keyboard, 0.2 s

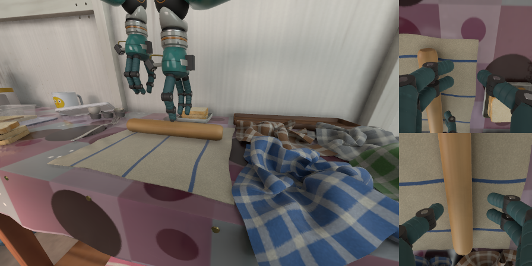R -56 71 357, 0 100 1, 26 -1 97, 55, tips 0 -37 145, 12 36 146, -12 35 146. L -184 15 468, 0 100 0, 27 0 96, 29, tips 0 24 145, 12 -23 147, -12 -23 147. Base. Head 6 20. Camera 938, 0 35 94, 100 0 0

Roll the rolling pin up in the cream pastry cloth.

R> d28 r1 w10 L> d4 f12 s2
